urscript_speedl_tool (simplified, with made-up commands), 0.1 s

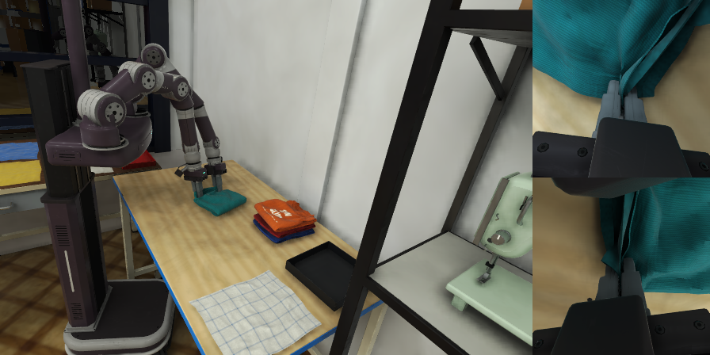R -235 682 1254, 18 98 -7, 89 -19 -40, 8. L -158 693 1349, 22 95 -23, -91 29 31, 8. Base. Camera 711, 5 41 91, 99 -11 0

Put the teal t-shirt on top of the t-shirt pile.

right: speedl(in_tool([0.000, 0.000, 0.000, 0.00, 0.00, 0.00]), a=5)
right: rq_move(236)
left: speedl(in_tool([0.000, 0.000, 0.000, 0.00, 0.00, 0.00]), a=5)
left: rq_move(234)
set_base([0.000, 0.000, 0.00])
